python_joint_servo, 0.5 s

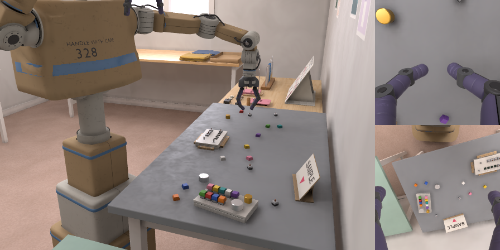R joints 149 -17 -132 52 70 103 -152, 283 25 1356, 0 0 -100, 0 100 0, 126, tips 0 -74 146, 0 74 147. L joints 81 63 -102 50 -71 10 -61, 349 613 916, 0 1 -100, 76 64 0, 23, tips 0 20 146, 0 -19 147. Torso joints 593. Base. Camera 1039 -765 1378, -57 75 -34, 80 60 -1
right.servo_j([2.602, -0.296, -2.304, 0.912, 1.219, 1.805, -2.647])
right.gripper.move(0.126)
right.move_thumb(0.000, -0.074, 0.146)
right.move_index(0.000, 0.074, 0.147)
left.servo_j([1.418, 1.107, -1.789, 0.880, -1.244, 0.167, -1.062])
left.gripper.move(0.023)
left.move_thumb(0.000, 0.020, 0.146)
left.move_index(0.000, -0.019, 0.147)
torso.move(0.593)
base.move(0.000, 0.000, 0.000)

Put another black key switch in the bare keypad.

right.servo_j([2.604, -0.295, -2.305, 0.916, 1.223, 1.803, -2.644])
left.servo_j([1.417, 1.108, -1.788, 0.883, -1.243, 0.166, -1.060])
left.gripper.move(0.024)
left.move_thumb(0.000, 0.021, 0.146)
left.move_index(0.000, -0.020, 0.147)
base.move(0.024, 0.115, -0.032)
